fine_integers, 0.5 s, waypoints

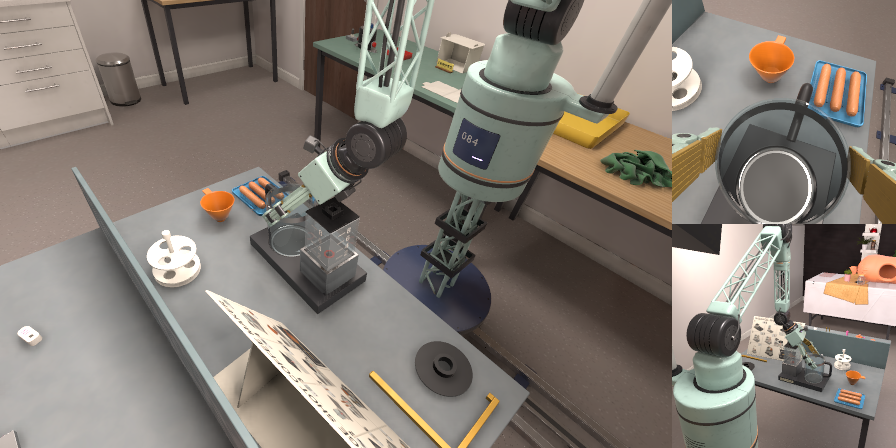R 690 -160 163, 13 -60 -79, -98 -21 0, 137. Camera 1118 428 767, -53 -52 -68, -75 66 7
69023,-15959,16292,20492,-16570,7092,13697

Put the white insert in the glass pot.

69034,-14196,20964,20560,-16516,7069,13696
